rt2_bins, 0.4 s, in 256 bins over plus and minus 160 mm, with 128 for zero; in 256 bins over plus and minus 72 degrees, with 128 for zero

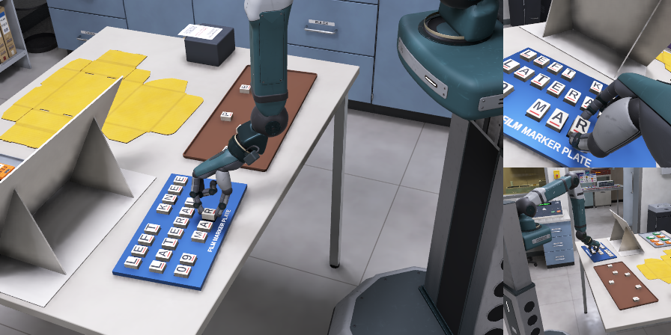R 572 -1 32, 18 32 -93, 87 -50 -1, 12, tips 15 28 124, 16 65 125, 7 45 63. Base. Camera 689 1049 937, -16 -78 -61, -97 23 -5

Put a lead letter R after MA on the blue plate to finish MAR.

0 128 128 124 128 128 128 255 128 128 128 128 128 128 128 128 128 128 128 128
